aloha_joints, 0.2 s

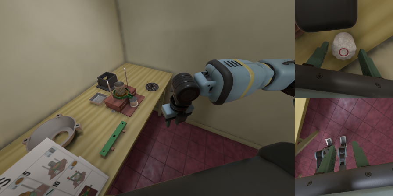R joints 127 45 -106 127 92 -79 -104, 395 -177 171, 1 0 -100, 7 -100 0, 36. L joints 99 86 -111 36 -59 68 122, 252 835 56, 0 0 -100, 4 100 0, 65. Torso joints 418. Base. Head -12 45. Camera 187 -17 568, 69 -15 -71, -21 -98 0
[1.728, 1.495, -1.940, 0.632, -1.025, 1.184, 2.138, 0.59, 2.223, 0.791, -1.849, 2.210, 1.606, -1.383, -1.820, 0.32, 0.418, 0.000, 0.000, 0.000, -0.209, 0.784]

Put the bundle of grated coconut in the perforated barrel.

[1.729, 1.496, -1.940, 0.633, -1.026, 1.184, 2.138, 0.57, 2.223, 0.791, -1.849, 2.210, 1.606, -1.383, -1.820, 0.32, 0.418, 0.000, 0.000, 0.000, -0.206, 0.784]
